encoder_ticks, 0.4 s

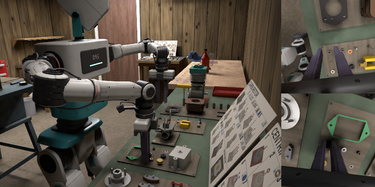R joints 89 41 -101 103 -93 79 -127, 451 -179 18, 0 0 -100, -16 99 0, 13. L joints 98 65 -97 124 -87 88 -30, 372 265 96, 0 0 -100, 100 2 0, 30. Torso joints 386. Base. Camera 732 -863 480, -38 88 -28, 92 39 -3
3057,2517,903,3219,985,2946,606,13,3161,2782,945,3457,1057,3049,1712,30,386,0,0,2048

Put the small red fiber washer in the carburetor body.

3076,2521,915,3227,1004,2967,606,11,3161,2782,945,3457,1056,3049,1712,30,386,0,0,2048
